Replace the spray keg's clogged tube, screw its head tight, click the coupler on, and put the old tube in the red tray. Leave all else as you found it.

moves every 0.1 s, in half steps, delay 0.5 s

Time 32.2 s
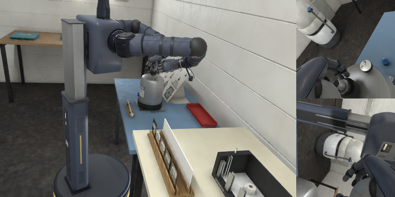C525 R532614606454550573415500447015t515525624i516568625m506543575r490540566l479539559e562553517 L524627644500600500595500468049t515486625i524421625m506421625r490460566l478461560e485560675

L500500502500482500500t500495500i500505500m500505500e498496502
L500500500500472500500t501499500i500501500m500501500
L500500500500454500500t502491498i500503499m500503499r500500499l501500499
L500500500500426500500t502483496i499507498m500508497r500500497l501500497
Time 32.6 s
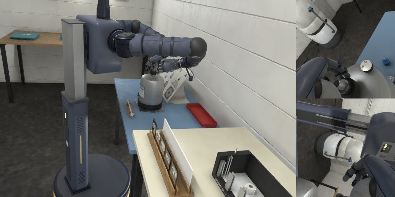C525 R532614606454550573415500447015t515525624i516568625m506543575r490540566l479539559e562553517 L523627643500600500595500469042t515482625i524425625m506425625r490460566l478461560e485560675

L500500500500406500500t502480495i499510498m500510497e471512536
L500498500500400498500t502480495i499511498m499511497r500500497l501500497
L500498500500398498500r500500497l501499497e447506555
L500500500498398500500t503479494i498512497m499512496r500500497
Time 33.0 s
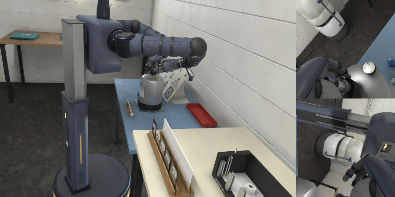C525 R532614606454550573415500447015t515525624i516568625m506543575r490540566l479539559e562553517 L523627644500600500599500487037t514480625i524428626m506427626r490460566l478461560e484560675

L500498500498398500500t503477494m500512496r500500497l500500498e429500559
L500498500500398498500r500499497l500500498
L500500500500398498500t502477494l500500498e421488553
L500498500500398498500
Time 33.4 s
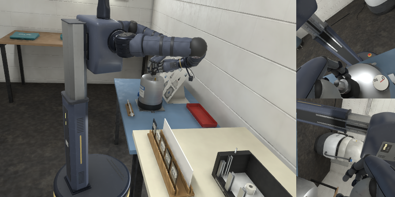C525 R532614606454550573415500447015t515525624i516568625m506543575r490540566l479539559e562553517 L524627644500600501589500546034t515478624i524429625m506428625r490460563l479461557e479563682

L500498500500402500500r499499498l500499499e429466535
L500498500500408498500
L500498500500416498500e464434509
L500498500498432498500r500498499l500499499e486424494
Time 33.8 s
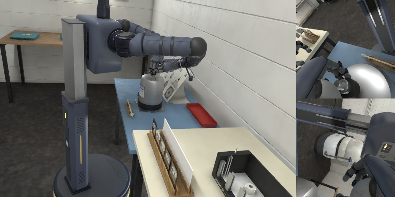C525 R532614606454550573415500447015t515525624i516568625m506543575r490540566l479539559e562553517 L524627644500600501521499598034t515478624i524429625m506428625r491460559l479460553e464563695

L502500500500448500500
L502498500500456500500
L500498500500458500500e510448482
L500500500500456500500e502484494
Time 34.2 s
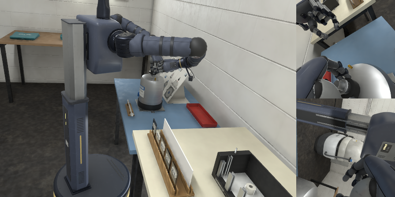C525 R532614606454550573416500447015t515525624i516568625m506543575r490540566l479539559e562553517 L523627644500600501450499587034t515478624i524429625m506428625r490459557l479459552e450556703

L500500498500452500500e492532512
L500500500500448500500e484566524
L500500502500446500500
L500498500500434500500
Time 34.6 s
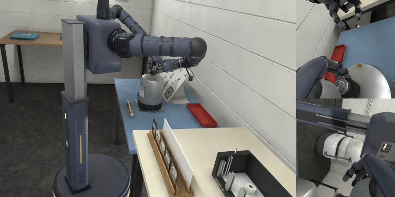C525 R532614606454550573416500447015t515525624i516568625m506543575r490540566l479539559e562553517 L523627644500600500423500564034t515478624i524430625m506429625r490457556l478459551e449540700

L502500500500414500500
L502498500500400500500e562528477
L502498500500396500500
L502500500500398500500e585516451
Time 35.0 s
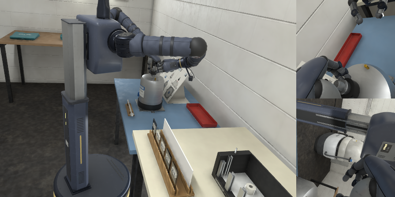C525 R532614606454550573415500447015t515525624i516568625m506543575r490540566l479539559e562553517 L523627644500600500404500528034t514478624i524430625m506428625r490457556l478459551e447545702

L502498500502398500500
L500498500502396502500e577520445
L500500500500396502500e571504439
L500500500500398502500t504476493e559492443
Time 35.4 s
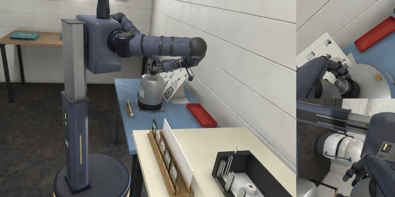C525 R532614606454550573415500447015t515525624i516568625m506543575r490540566l479539559e562553517 L523627644500600499407500463034t514478624i524430625m506429625r490457556l478459551e455553700

L500498500500398502500e551480443
L500498500500420502500e537474453
L500498500500462502500
L500498500500490502500
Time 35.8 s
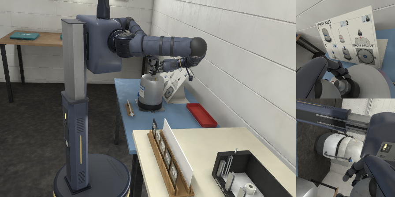C525 R532614606454550573415500447015t515525624i516568625m506543575r490540566l479539559e562553517 L523627644501600499451500413034t514478624i524430625m506429625r490457556l478459551e472558689

Lt505477494
hold
Lt502488498i499506499m500506498
L500498500498504500500t499500500i500501500m500500501
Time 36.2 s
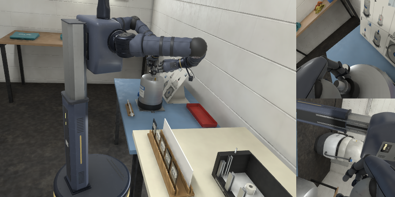C525 R532614606454550573416500447015t515525624i516568625m506543575r490540566l479539559e562553517 L524627644501600500522500402034t514478624i524430625m506428625r490457556l478459551e482554678

L500498500498512500500t499501500i500499500m500498500
L500500500500520500500t499502500i500497500m500497500
L500500500500542500500t500503500i500496500m500496500
L500500500500576500500t500506500i500494500m500495500r500501502l500501501e472472526
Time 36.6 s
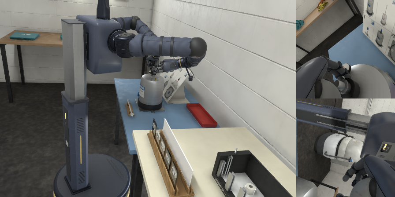C525 R532614606454550573415500447015t515525624i516568625m506543575r490540566l479539559e562553517 L523627644500600500523500403034t515478624i524430625m506429625r490457556l478459551e483554677

L498500500500596500500r500503503l501503503
L496500500500602500500t501503500r500502506l501502505e449466543
L498500500500602500500t501500500r500501504
L498500500500602500500l500500502
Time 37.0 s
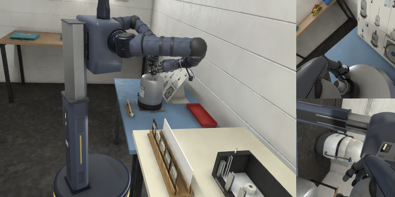C525 R532614606454550573415500447015t515525624i516568625m506543575r490540566l479539559e562553517 L524627644500600500511500401039t514481625i524427625m506426625r490457556l478459551e482553678

L498500500500604500500r500500502l500500502e419484553
L500498500500604500500
L500498500498600500500r500500502e427478535
L498500500498596500500r500500502l501500502
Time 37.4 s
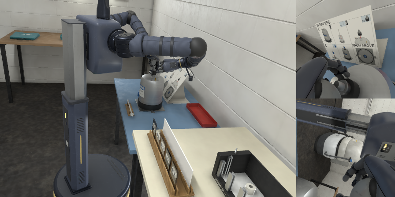C525 R532614606454550573416500447015t515525624i516568625m506543575r490540566l479539559e562553517 L524627644500600500442500419049t515486625i524422625m506421626r490460561l479461555e474547685

L500500500498584500500r500500502e474454498
L504498502498554498500r500500502
L504498502498530498500l500500501
L500500500498524500500e514460476
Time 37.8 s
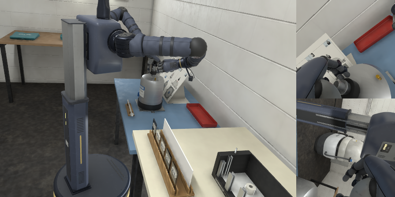C525 R532614606454550573415500447015t515525624i516568625m506543575r490540566l479539559e562553517 L523627643499600501401499484049t515485625i524422625m506421626r490460563l478461557e458543697

L500500500498524502500
L498500500498522502500e527448458
L504498500500520498500e508488488
L504498502502522498500
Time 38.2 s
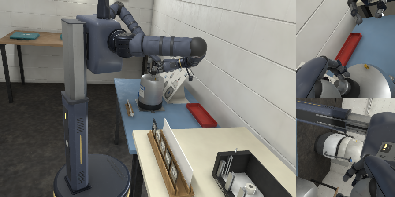C525 R532614606454550573415500447015t515525624i516568625m506543575r490540566l479539559e562553517 L523627644500600501406500534049t515485625i524422625m506421626r490460565l479461559e451535697

L498500502500524500500
L498502504500532500500
L498502502500546500500
L500500500500554500500
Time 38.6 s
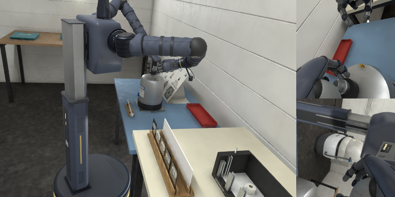C525 R532614606454550573416500447015t515525624i516568625m506543575r490540566l479539559e562553517 L523627643500600500415500552049t515485625i524422625m506421626r490460566l479461560e455525690

L500498498500560500500
L500500500500576500500e526558498
L500502500500594500500
L502500500500602500500
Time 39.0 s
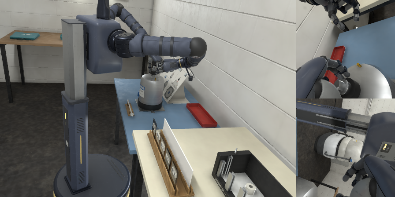C525 R532614606454550573415500447015t515525624i516568625m506543575r490540566l479539559e562553517 L524627644500600500428500570049t515485625i524422625m506421626r490460566l479461560e450537698

L502500500500604500500e579526457
L500500498502604500500
L500502498502604500500e581504441
L500502500502604500500
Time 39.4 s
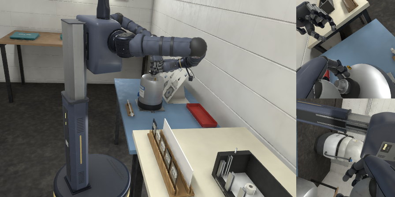C525 R532614606454550573415500447015t515525624i516568625m506543575r490540566l479539559e562553517 L523627644500600500473500596049t515485625i524422625m506421626r490460566l479461560e451554702

L500500502504604500500e563496441
L500500500504604500500e553484443
L500500500504604500500
L502500502504604498500e531482460
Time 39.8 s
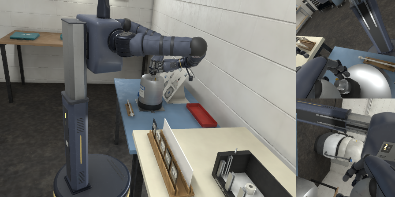C525 R532614606454550573415500447015t515525624i516568625m506543575r490540566l479539559e562553517 L524627644500600499549501587049t515485625i524422625m506421626r490460566l479461560e466561693

L502500502504600498500
L500500502504564500500
L500500502502524500500
hold
